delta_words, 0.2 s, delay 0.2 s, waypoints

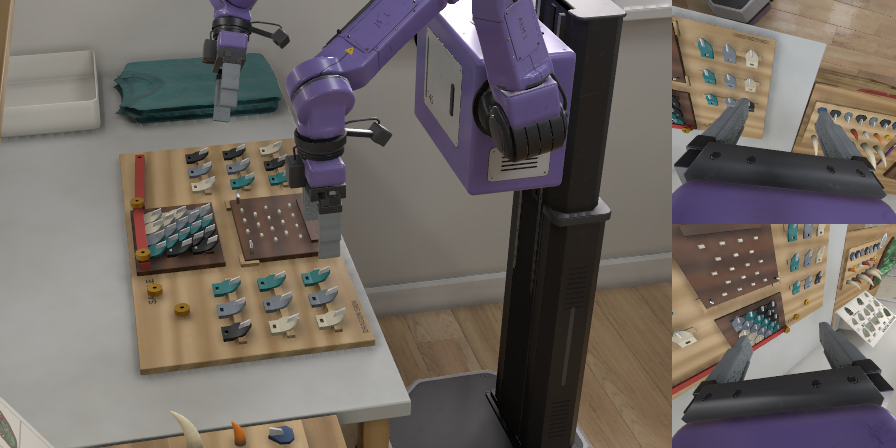R -192 810 1767, -7 77 -63, 21 -61 -76, 94. L -21 800 1339, 0 100 0, 22 0 -98, 94. Base. Camera 1044, 0 51 86, 100 0 0

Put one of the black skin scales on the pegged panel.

R down 52 away 135 tipaway 28 ccw 3 tipright 3 L left 1 B500500500
